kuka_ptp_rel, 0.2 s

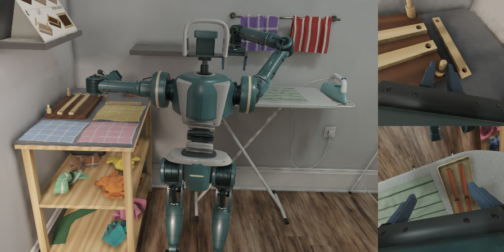R joints 144 34 -111 97 -47 97 -123, 389 -150 251, 0 0 -100, 0 100 0, 110. L joints 75 98 -80 104 -139 68 79, 403 672 46, 38 68 -63, 87 -49 -1, 22. Torso joints 243. Base. Camera -1487 -74 660, 92 8 -39, 10 -99 3

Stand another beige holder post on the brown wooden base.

R: PTP_REL {A1 0.02, A2 0.08, A3 -0.01, A4 0.10, A5 -0.02, A6 -0.04, A7 0.02}
L: PTP_REL {A1 0.11, A2 0.05, A3 0.26, A4 0.05, A5 0.16, A6 0.23, A7 -0.28}
L: GRIP(11.3)
